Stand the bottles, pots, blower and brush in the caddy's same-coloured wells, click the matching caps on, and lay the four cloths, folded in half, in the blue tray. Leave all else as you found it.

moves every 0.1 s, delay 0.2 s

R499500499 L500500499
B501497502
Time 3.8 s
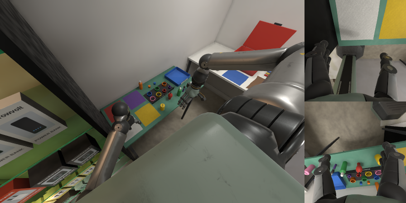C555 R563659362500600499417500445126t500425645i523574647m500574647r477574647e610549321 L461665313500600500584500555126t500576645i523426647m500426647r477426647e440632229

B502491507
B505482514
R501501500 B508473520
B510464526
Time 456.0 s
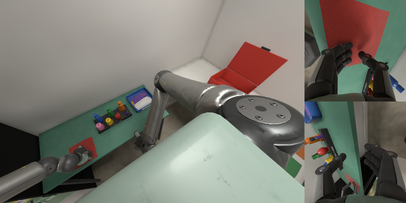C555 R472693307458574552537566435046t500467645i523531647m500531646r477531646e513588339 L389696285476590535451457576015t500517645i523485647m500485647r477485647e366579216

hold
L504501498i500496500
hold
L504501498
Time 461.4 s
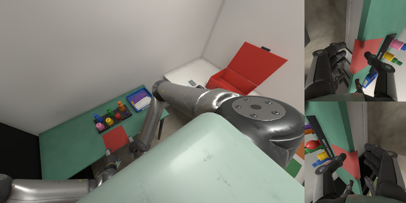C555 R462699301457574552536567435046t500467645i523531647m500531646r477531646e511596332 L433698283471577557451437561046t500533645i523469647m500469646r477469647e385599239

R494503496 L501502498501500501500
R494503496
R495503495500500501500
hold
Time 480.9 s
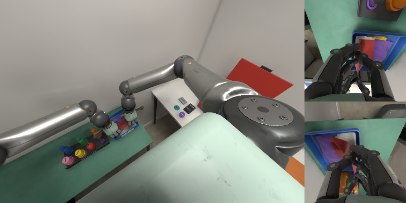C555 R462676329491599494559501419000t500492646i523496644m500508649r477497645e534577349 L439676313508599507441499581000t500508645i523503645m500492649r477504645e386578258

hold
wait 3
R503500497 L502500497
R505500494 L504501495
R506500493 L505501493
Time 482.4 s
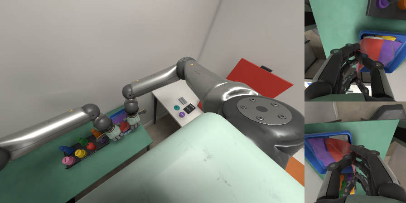C555 R466678324492600494558500419000t500492646i523496644m500508649r477497645e537578348 L444678308509599506442500581000t500508645i523503645m500492649r477504645e387580258

hold
hold
R498499503498500499500 L498499502498500499500
R496500506497499497500 L496499505496501498500
R494500508496499496500 L494500508495501497500
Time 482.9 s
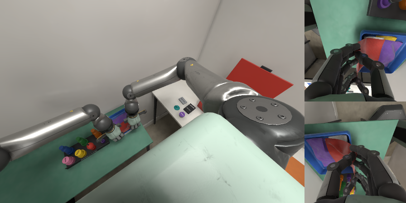C555 R467678324492600494558500418000t500492646i523496644m500508649r477497645e537579348 L444678308509599506442500581000t500508645i523503645m500492649r477504645e387580258

R494500509495499496500 L494501509495500497500
R494501509495500496500 L495501509495500497500
R494502508496500496500 L495501508494501497500
R495502507497499496500 L495502507495501498500
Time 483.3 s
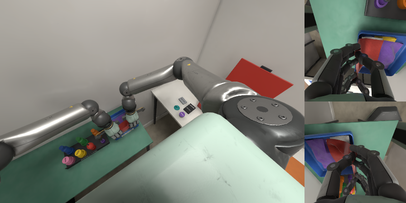C555 R465678327497599488559492419000t500492646i523496644m500508649r477497645e533578348 L442678311512599499443508582000t500508645i523503645m500492649r477504645e389579260

R495503507497499497500 L495503507496500498500
R496505507497500497500 L495505507497500498500
R496505507497500497500 L495505507497500499500
R495505506498500497500 L495506507497500499500
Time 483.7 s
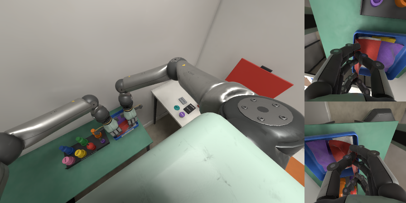C555 R462680331503598482559484421000t500493645i523496644m500508649r477497645e526578347 L439680315516598491444516581000t500508645i523503645m500492649r477504645e393579264

R495505507498500498500e480497495 L496505506497500498500
R496505506498500498500e481495495 L496505505497501498500
R496504506499500498500e483496495 L496505505
R497505504e486500495 L497505504499500500500
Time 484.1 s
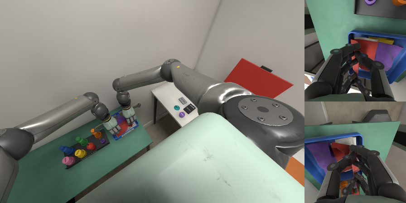C555 R460683334507597478558478421000t500493645i523496644m500508649r477497645e520578345 L438683318519597487445522580000t500508645i523503645m500492649r477504645e398580267

R497504504500499500500 L497504503
R498504504499499500500 L497504503
R498505503 L497504503500500500500
R498505503 L497504504499500499500
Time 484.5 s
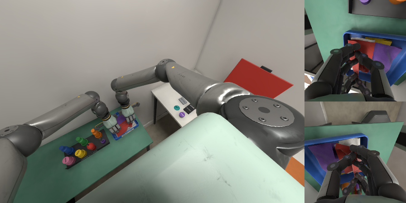C555 R459685337509597477558476422000t500493645i523496644m500508649r477497645e515577343 L436685320520597484445524580000t500508645i523503645m500492649r477504645e402581270

R497504503 L497504504
R497503503 L498503503
R498502503 L498502502
R499502503 L498502502501500501500
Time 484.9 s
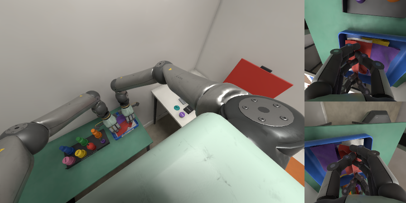C555 R457687339509597476558475422000t500493645i523496644m500508649r477497645e512579342 L435687323521596483445526580000t500508645i523503645m500492649r477504645e406581272

R498501502501500500500 L498502502
R498501502502500501500 L498501501502499501500
R498500502 L498500501
R499500502501500501500 L498500501501500501500
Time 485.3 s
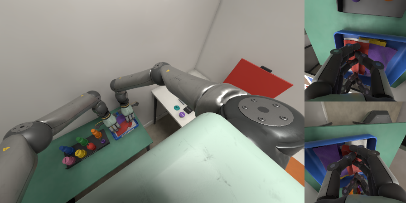C555 R456689340509597476558475422000t500493645i523496644m500508649r477497645e510579340 L434689324520597484445525580000t500508645i523503645m500492649r477504645e408582273

R498500502502500501500 L498500502501500502500
R499501502 L498501502502500501500
R499500501501500501500 L498501501502500501500
R499500500
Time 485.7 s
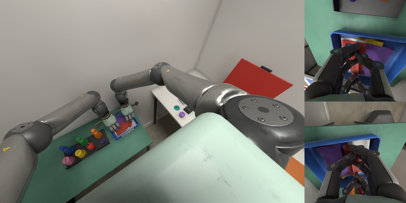C555 R455689342508597478558478422000t500493645i523496644m500508649r477497645e510579340 L433689326518597486444522580000t500508645i523503645m500492649r477504645e408582273

hold
hold
hold
hold
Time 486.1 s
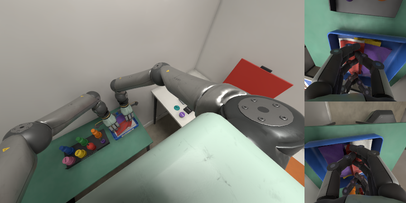C555 R454690343507598479559479422000t500493645i523496644m500508649r477497645e509579340 L432690326518598487444520580000t500508645i523503645m500492649r477504645e407582272

R502496497501501500500e504502504 L502496496e496502499
R504493494 L503494494
R505492493501500501500 L504492493501500501500
R505491493 L505491493
R506493492501500501500 L505492492501500501500
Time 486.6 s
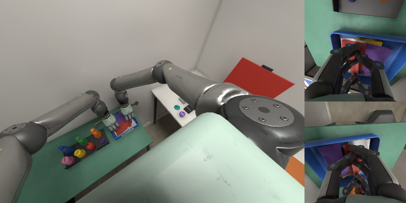C555 R455687341506598480558480421000t500493645i523496644m500508649r477497645e512578342 L433687325517598488444520580000t500508645i523503645m500492649r477504645e405581271

R505493492 L505492492
R505493493 L505493492501500500500
R505493492501500501500 L505493492501500500500
R506493491502500502500 L505494491502500501500
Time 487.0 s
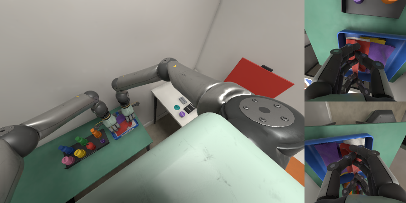C555 R457684339505598481558482421000t500493645i523496644m500508649r477497645e517577344 L435684322516598489444518581000t500508645i523503645m500492649r477504645e400580269

R507493491503501502500 L506494490503500502500
R507493490503501502500 L506494489504500502500
R507494489503500503500 L507493489504500502500
R507494489503500503500 L507494489504499502500
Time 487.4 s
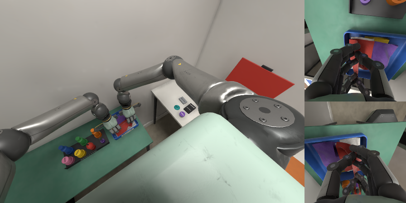C555 R460682336503599484558485420000t500493645i523496644m500508649r477497645e522576346 L437682319515599492443515581000t500508645i523503645m500492649r477504645e396579266

R507495489503501503500 L507495489504499502500
R507496489503501503500 L507496489504500502500
R507496489503500503500 L507496489504500502500
R507497489504500503500 L506498489504500503500
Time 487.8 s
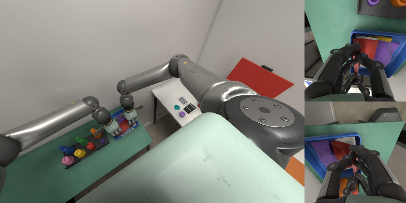C555 R463679331498599489558493419000t500493645i523496644m500508649r477497645e529575348 L440679315511599499442507581000t500508645i523503645m500492649r477504645e391579262

R507499489505501503500 L506499489504500503500
R507501489505501504500 L506500490505500503500
R507501490505501504500 L506501490505500503500
R507502491505501503500 L506502490505500504500
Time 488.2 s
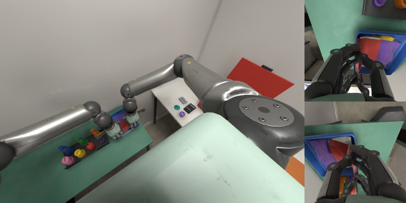C555 R465679327493600496558501418000t500493645i523496644m500508649r477497645e534576349 L442678311507600506442500582000t500508645i523503645m500492649r477504645e389580260

R506502491505502503500 L506502491505500504500
R506503491505502503500 L506503492505500503500
R506504491504501504500 L505504492505500503500
R504504493504500503500 L503505493504500503500
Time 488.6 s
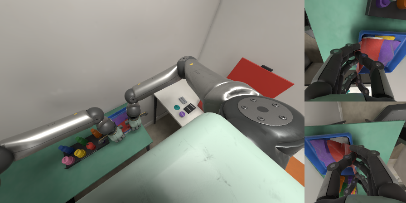C555 R468680323488599503556510418000t500493645i523496644m500508649r477497645e537577349 L445680307502599513443490581000t500508645i523503645m500492649r477504645e388581258

R503505496504500502500 L502505495503500503500
R501506497503501502500 L502505497503500502500
R501506498503501502500 L501506498503500502500
R501506499502500502500 L500506499502500502500
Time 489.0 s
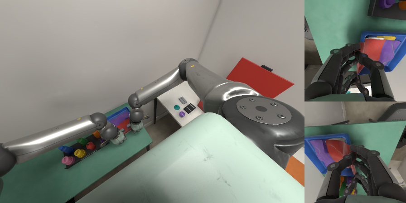C555 R469682321484598509555517418000t500493645i523496644m500508649r477497645e540580348 L446682306497598519443483581000t500508645i523503645m500492649r477504645e388583257

R500505499502500502500 L500505499502500501500
L501503499
R500500499
hold
